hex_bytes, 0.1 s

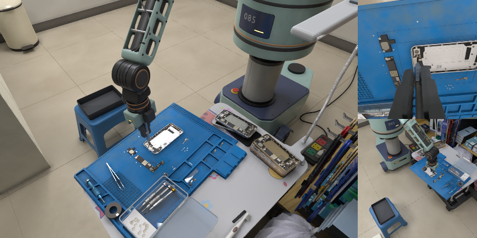R -111 605 516, 8 100 -6, 60 0 80, 10. Camera 1083, -1 71 70, 100 1 0

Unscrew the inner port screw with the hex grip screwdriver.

7F97FE8017D77F4696FFF
